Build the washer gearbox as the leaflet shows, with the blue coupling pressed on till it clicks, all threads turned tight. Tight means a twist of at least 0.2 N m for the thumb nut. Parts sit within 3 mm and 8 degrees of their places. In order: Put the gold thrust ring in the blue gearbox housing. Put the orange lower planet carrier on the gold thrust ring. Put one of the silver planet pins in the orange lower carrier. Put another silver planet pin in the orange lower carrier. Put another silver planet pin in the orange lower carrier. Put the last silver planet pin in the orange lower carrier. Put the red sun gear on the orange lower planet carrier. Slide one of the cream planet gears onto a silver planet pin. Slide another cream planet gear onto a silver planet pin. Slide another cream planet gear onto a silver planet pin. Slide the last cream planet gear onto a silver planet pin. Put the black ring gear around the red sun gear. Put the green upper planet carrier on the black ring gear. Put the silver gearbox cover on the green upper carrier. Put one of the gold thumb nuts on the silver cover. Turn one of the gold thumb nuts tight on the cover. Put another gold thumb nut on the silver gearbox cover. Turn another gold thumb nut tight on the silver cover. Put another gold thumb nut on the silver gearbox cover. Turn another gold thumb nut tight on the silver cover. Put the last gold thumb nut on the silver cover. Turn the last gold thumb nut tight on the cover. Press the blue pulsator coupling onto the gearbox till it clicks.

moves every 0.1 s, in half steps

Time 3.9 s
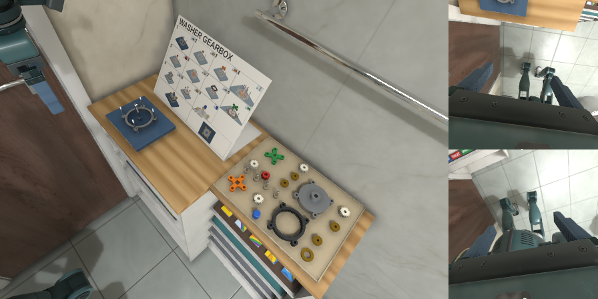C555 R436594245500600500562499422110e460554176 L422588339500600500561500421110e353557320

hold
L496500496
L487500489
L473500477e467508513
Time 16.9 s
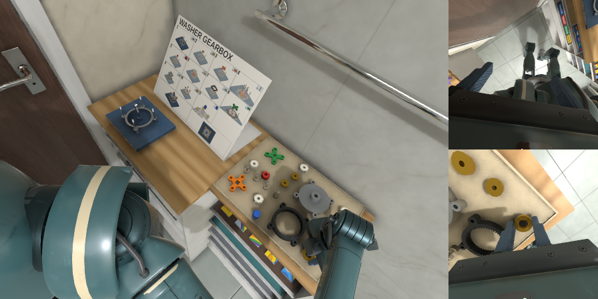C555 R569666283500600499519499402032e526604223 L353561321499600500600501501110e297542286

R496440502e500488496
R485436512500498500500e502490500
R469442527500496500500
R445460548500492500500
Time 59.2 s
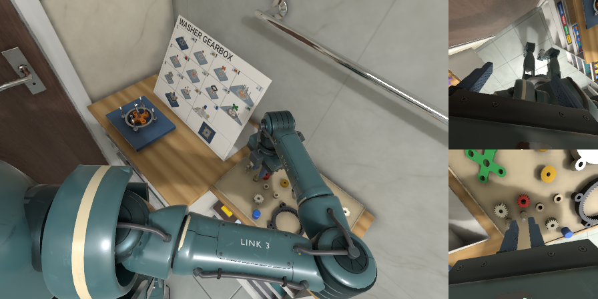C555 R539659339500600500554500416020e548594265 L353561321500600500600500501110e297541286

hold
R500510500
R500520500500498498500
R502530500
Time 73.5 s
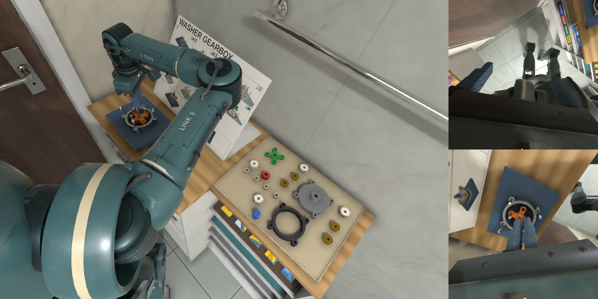C555 R444645388501600500486500401006e505582345 L353561321500600500600500501110e297542286

R500566502
R500552500
R500532500
R502516500
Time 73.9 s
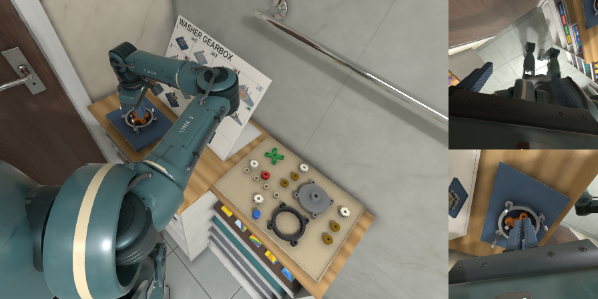C555 R444656388500600500486500401006e505588346 L353561321499600500600501501110e297542286

hold
hold
hold
R500500498
R498502498
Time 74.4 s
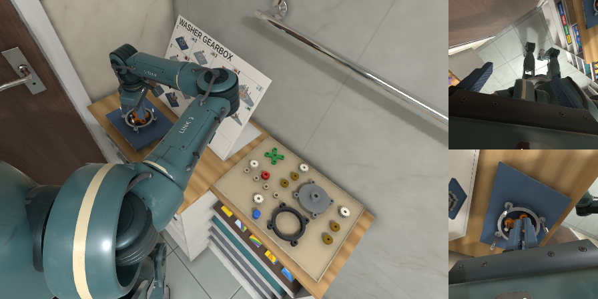C555 R444657388500600500486500401006e505588346 L353561321499600500600501501110e297542286

R498506500
R500510500
R500512500
R500512500
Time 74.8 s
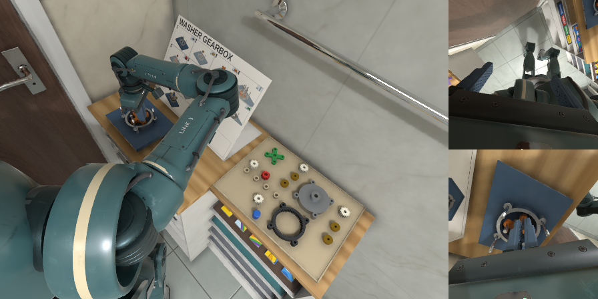C555 R444659388500600500486500401006e504589346 L353561321499600500600501501110e297542286

R500510500
R500508500
R500506500
hold
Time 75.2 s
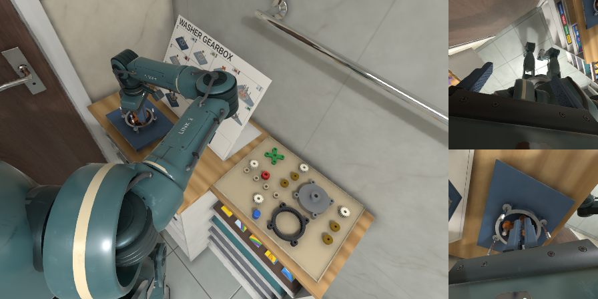C555 R444661388500600500486500401006e504590346 L353561321499600500600501501110e297542286

hold
hold
R500500500500500500510
R500500500500500500507
hold
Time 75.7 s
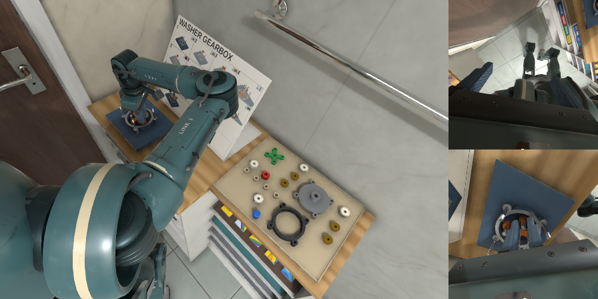C555 R444661388500600500486500401016e504590346 L353561321499600500600501501110e297542286

hold
R500498500
R500490500
R500476500
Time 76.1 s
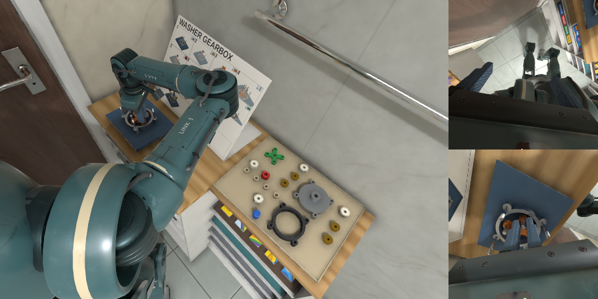C555 R444659388500600500486500401013e504589346 L353561321499600500600501501110e297542286

R500454500
R502434498500500500522
R509424493
R520424484500496500500
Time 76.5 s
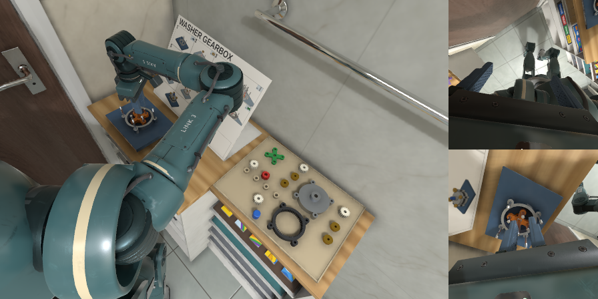C555 R445645387500600501486501401026e506584345 L353561321500600500600500501110e297542286

R548450463500490500500
R573482444498484500500
R588502435498482498500
R589506430500482498500e587500427
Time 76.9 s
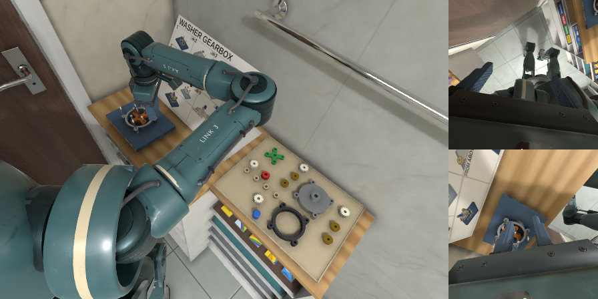C555 R461641375501600500497500400035e520581335 L353561321500600500600500501110e297542286

R589512430500482500500e582504419
R589514432498482500500
R591520430498480498500
R589522432500480500500
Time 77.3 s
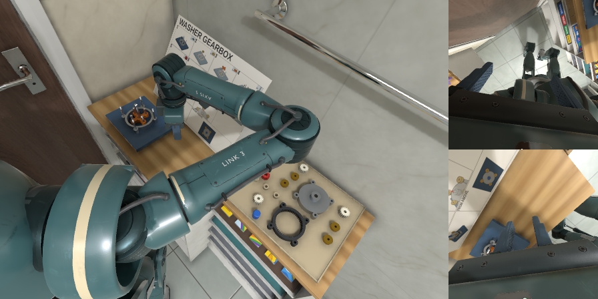C555 R477644362500600500510500400035e537584317 L353561321500600500600500501110e297542286

R588524437500482500500
R592524440498482498500
R597524448498482498500
R600522453498480500500
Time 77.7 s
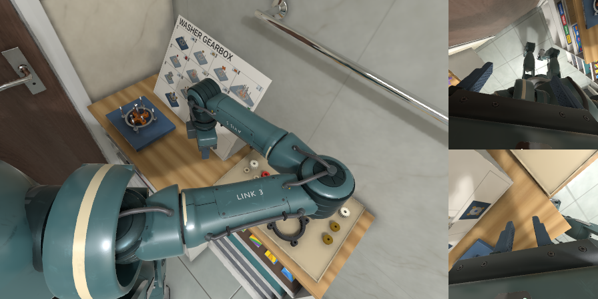C555 R500650348500600500525500403035e547588294 L353561321500600500600500501110e297542286

R603522461500480500500
R607520469500480500500
R610518478500480500500
R609516487500480500500
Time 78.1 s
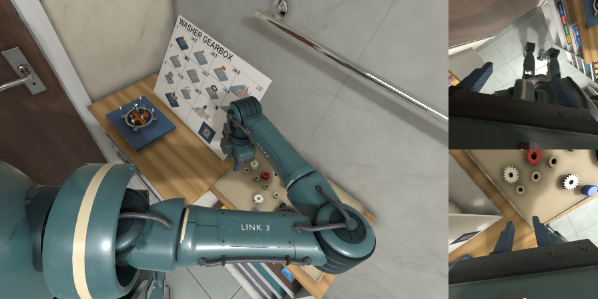C555 R523654342500600500539500408035e549590274 L353561321500600500600500501110e297542286

R612516492500482498500e496508460
R604516499500482498500e496510476
R589524501500484500500
R566534501500488500500
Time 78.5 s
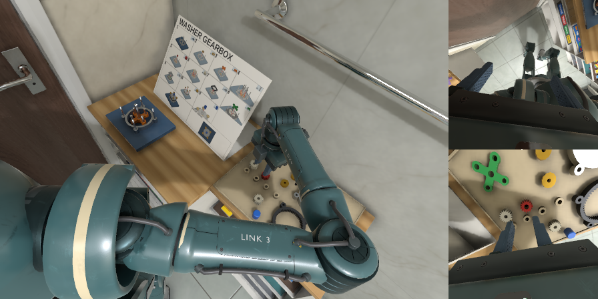C555 R543658342499600500549500413035e549592268 L353561321499600500600501501110e297542286

R538534500
R516526502
hold
R500506500
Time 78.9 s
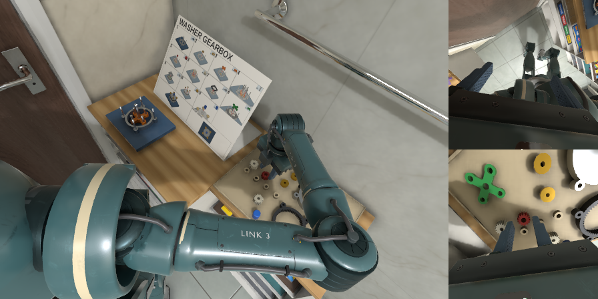C555 R547663342500600500551500414035e549591269 L353561321500600500600500501110e297542286

hold
hold
R500506500500498498500
R500514500500496498500
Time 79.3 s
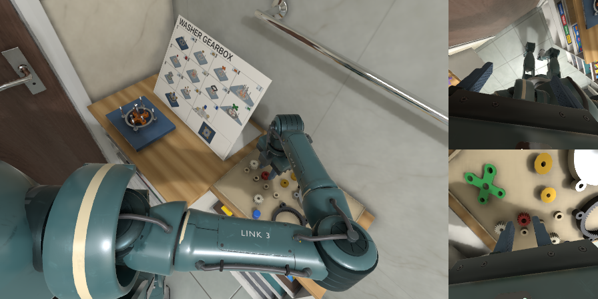C555 R547664342501600500552499414035e549591269 L353561321500600500600500501110e297542286

R500522498
R502526498502498500500
R502520500
R500512500
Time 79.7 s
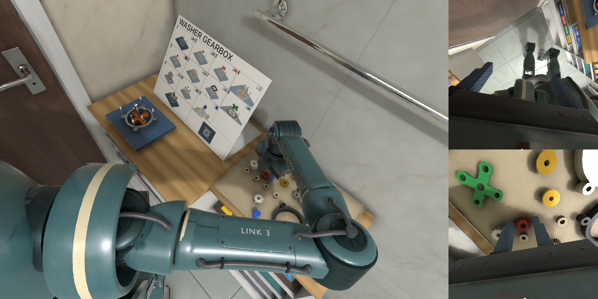C555 R547668342501600501553500415035e549591269 L353561321499600500600501501110e297542286

hold
R500502500
R500500500500500500475
hold
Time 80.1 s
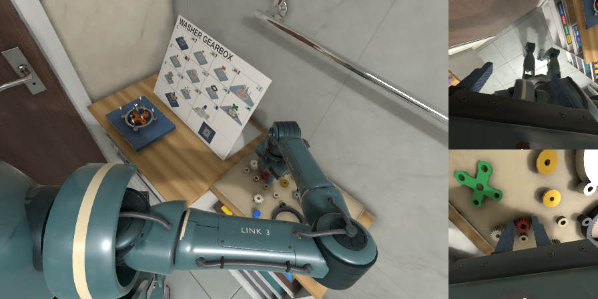C555 R547669341501600501553500415028e549591270 L353561321499600500600501501110e297542286

hold
hold
hold
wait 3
R500490500
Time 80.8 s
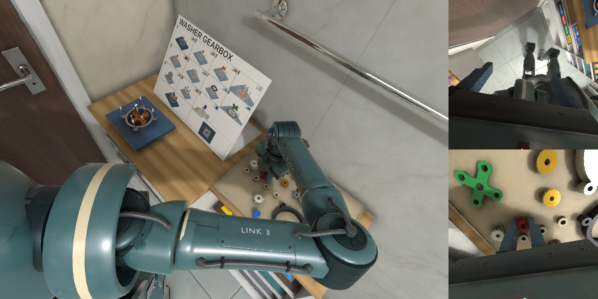C555 R547669341501600501553500415022e549591270 L353561321499600500600501501110e297542286

R500476500
R500456500
R496440500
R482434500500502500500
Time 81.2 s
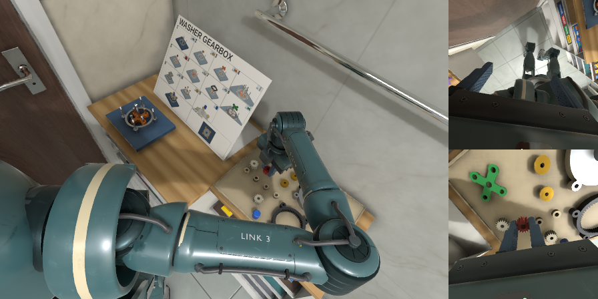C555 R546658342501600501553500415022e549591267 L353561321499600500600501501110e297542286

R460440500498506500500
R430458503498510500500
R405476510498512500500
R391484519500514500500
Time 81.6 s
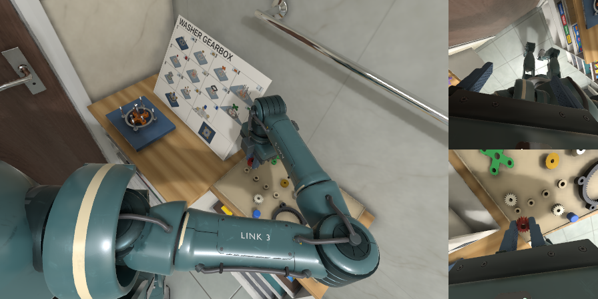C555 R530650343501600500546499411022e549591269 L353561321499600500600501501110e297542286

R390484529500516502500
R394484541500516502500
R397484551500516502500
R399482555500516500500e485482606 Le500500502
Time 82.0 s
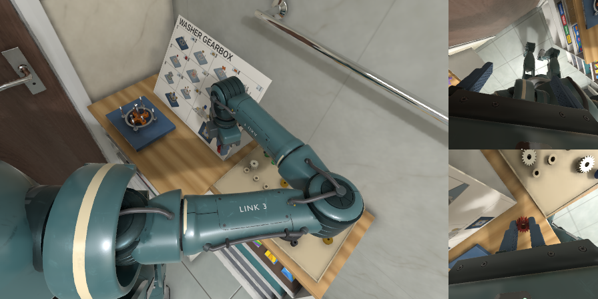C555 R507647352501600500535500406022e548589286 L353561321499600500600501501110e297542286

R403482556500514500500e475474607
R405480558500514500500e467476606
R402482558500516502500
R402484558500516502500
